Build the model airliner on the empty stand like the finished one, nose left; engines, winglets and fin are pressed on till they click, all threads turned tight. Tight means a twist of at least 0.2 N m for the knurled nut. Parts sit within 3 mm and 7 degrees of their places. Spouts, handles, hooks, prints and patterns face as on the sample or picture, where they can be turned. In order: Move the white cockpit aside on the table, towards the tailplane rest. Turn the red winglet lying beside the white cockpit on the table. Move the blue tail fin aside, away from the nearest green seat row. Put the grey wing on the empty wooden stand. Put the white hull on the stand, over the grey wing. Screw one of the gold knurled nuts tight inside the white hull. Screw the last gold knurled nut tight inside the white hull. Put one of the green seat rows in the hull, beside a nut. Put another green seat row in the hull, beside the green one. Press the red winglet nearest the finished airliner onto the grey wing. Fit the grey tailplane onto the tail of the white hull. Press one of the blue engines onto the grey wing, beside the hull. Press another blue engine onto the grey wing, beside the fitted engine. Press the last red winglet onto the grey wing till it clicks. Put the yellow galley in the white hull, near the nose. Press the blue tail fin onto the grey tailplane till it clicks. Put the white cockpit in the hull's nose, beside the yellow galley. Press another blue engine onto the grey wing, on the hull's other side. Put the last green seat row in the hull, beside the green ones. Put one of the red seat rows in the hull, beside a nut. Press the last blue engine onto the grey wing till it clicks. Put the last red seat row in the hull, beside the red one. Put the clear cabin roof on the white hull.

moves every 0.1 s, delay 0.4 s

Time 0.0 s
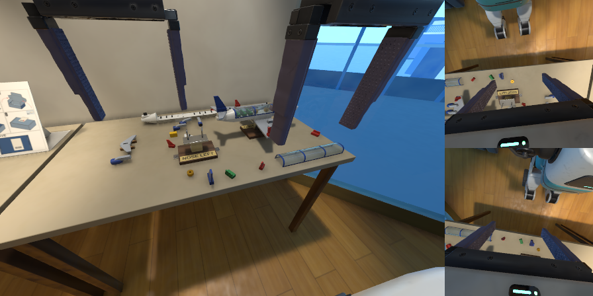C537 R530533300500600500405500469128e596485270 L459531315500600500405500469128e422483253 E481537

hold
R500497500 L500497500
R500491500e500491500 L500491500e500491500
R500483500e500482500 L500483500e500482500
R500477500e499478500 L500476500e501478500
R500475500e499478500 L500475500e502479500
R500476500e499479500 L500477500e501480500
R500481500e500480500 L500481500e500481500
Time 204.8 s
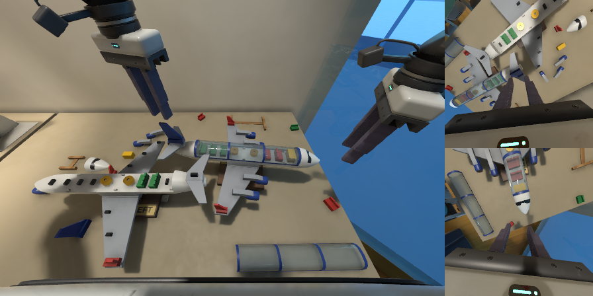C549 R572575308500600500550500586045e623523255 L451562336509600503417506555031e392506283 E500549

L470525547505521499500
L475536540505517499500
L481547531504513500500
L488555520504508501500
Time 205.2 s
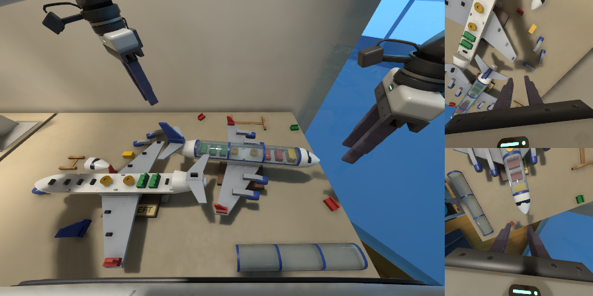C549 R572575308500600500550500586045e623523255 L436567358513599504440505580031e396514290 E500549

L495558511503504501500
L499554505e497521501
L500545502
L501531500
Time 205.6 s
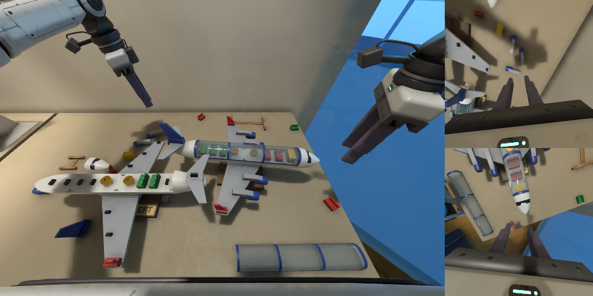C549 R572575308500600500550500586045e623523255 L426584373516599505460502592031e402526296 E500549

L500519500
L500509501
hold
hold
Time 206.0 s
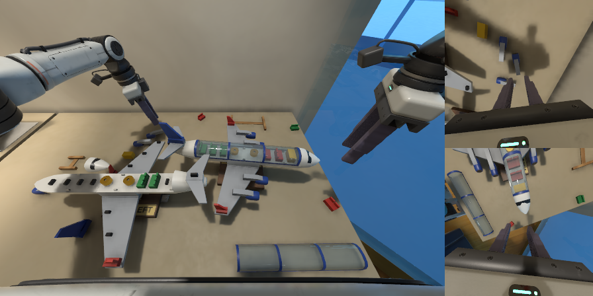C549 R572575308500600500550500586045e623523255 L425606375516599506462500593031e401535297 E500549

hold
L500505499
L500511499
L500513499
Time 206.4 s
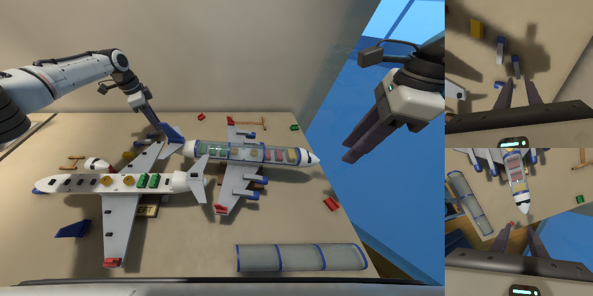C549 R572575308500600500550500586045e623523255 L425610375516599507462500593031e401536297 E500549

L500513499
L500511500
L500507501500500499500
hold
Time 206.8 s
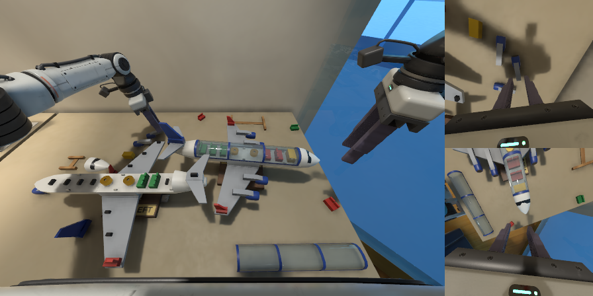C549 R572575308500600500550500586045e623523255 L425613375516599507462499593031e401538297 E500549

L500501500
hold
L500500500500500500469
hold
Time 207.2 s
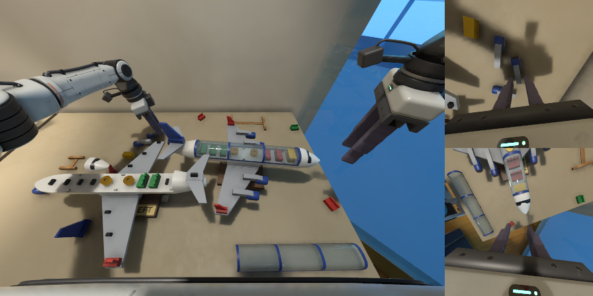C549 R572575308500600500550500586045e623523255 L425617375516598507462500593031e401540297 E500549

hold
hold
hold
hold
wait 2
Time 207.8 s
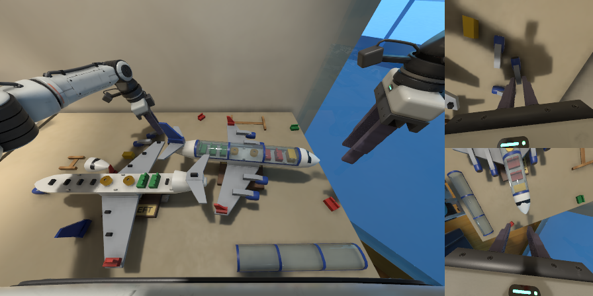C549 R572575308500600500550500586045e623523255 L425617375517598507462500593013e401540297 E500549

L500492499
L500482498
L500470492500501500500
L499462482499504500500e480476488
L498465467499507500500e468476479
L498474454499509500500e460481470
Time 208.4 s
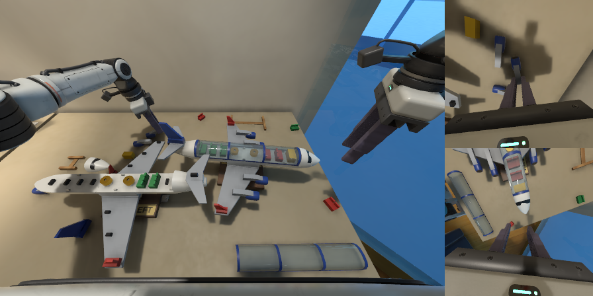C549 R572575308500600500550500586045e623523255 L425613375516598507462500593013e400538296 E500549

L497482447499510500500
L498487445499511500500
L498490445499511499500
L497490444499511499500e471498464
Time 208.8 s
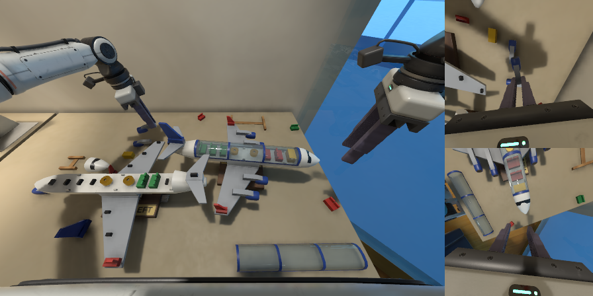C549 R572575308500600500550500586045e623523255 L424599361516598506471499596013e386528287 E500549

L497490444499511500500e474499463
L498492447499510500500e479503467
L498498458498509499500e484505473
L498504470498507499500
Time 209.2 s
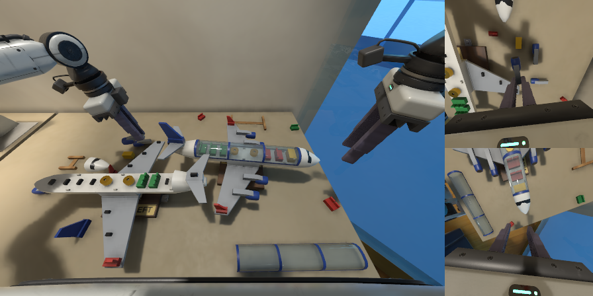C549 R572575308500600500550500586045e623523255 L423593337517598504487499599013e371526271 E500549

L499509484499503500500
L500511495
L500508500
hold
